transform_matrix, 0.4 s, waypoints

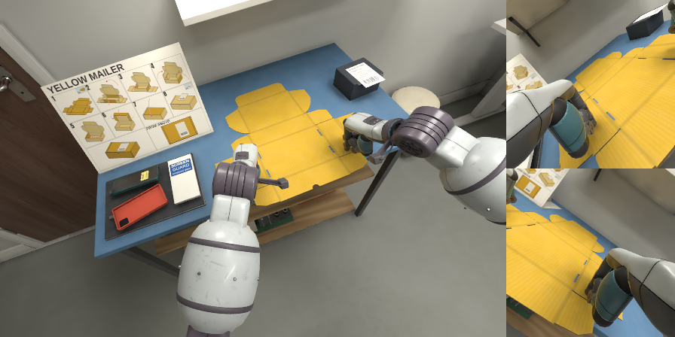R 744 -159 800, 16 1 -99, 98 9 16, 0, tips 29 54 100, 26 59 153, 8 54 93. L 774 152 801, 15 -4 -99, -96 25 -15, 0, tips 29 -54 100, 26 -59 153, 8 -54 93. Base. Camera 377 206 1426, 55 -8 -83, -33 -94 -12
right matrix: -0.089 0.984 0.157 0.744 0.996 0.088 0.015 -0.159 0.001 0.157 -0.988 0.800; gripper: 0.000; thumb: 0.029 0.054 0.100; index: 0.026 0.059 0.153; middle: 0.008 0.054 0.093
left matrix: -0.253 -0.956 0.149 0.774 -0.968 0.250 -0.036 0.152 -0.003 -0.154 -0.988 0.801; gripper: 0.000; thumb: 0.029 -0.054 0.100; index: 0.026 -0.059 0.153; middle: 0.008 -0.054 0.093
base: 0.000 0.000 0.000

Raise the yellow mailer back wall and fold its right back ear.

right matrix: -0.078 0.987 0.142 0.723 0.997 0.077 0.012 -0.159 0.001 0.143 -0.990 0.794; thumb: 0.030 0.055 0.100; index: 0.026 0.058 0.153; middle: 0.008 0.054 0.094
left matrix: -0.266 -0.954 0.140 0.757 -0.964 0.263 -0.037 0.151 -0.001 -0.145 -0.989 0.795; thumb: 0.029 -0.055 0.100; index: 0.027 -0.056 0.152
